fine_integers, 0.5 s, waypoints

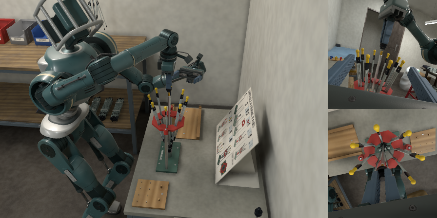R 474 4 412, 0 -1 -100, 18 -98 1, 10. L 501 161 359, -14 -96 23, -99 15 1, 100. Base. Camera 828 -1162 1149, -25 78 -58, 95 30 -2
47433,386,41168,31228,2775,-80,1049,50104,16069,35904,9486,-10894,11810,9967,0,0,0

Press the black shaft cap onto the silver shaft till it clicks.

47434,369,39586,31244,2772,-67,0,50091,16054,35921,9486,-10895,11810,9967,-8,4,0
